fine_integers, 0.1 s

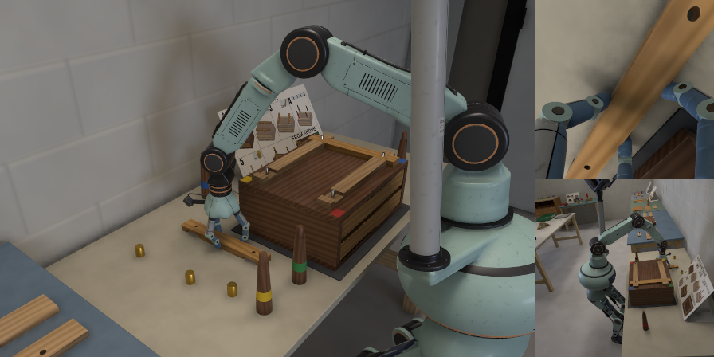R 431 333 16, 1 -1 -100, 31 -95 1, 67, tips 0 -25 148, 43 24 147, -42 25 147. Base. Camera -499 819 752, 73 -50 -47, -57 -82 -1
43088,33318,1559,30962,4948,67,6654,0,-2533,14779,4322,2422,14715,-4221,2474,14731,0,0,0

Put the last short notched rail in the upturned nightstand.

43088,33318,2559,30964,4952,65,5188,0,-170,13677,3246,451,14379,-3118,462,14385,-5,0,1
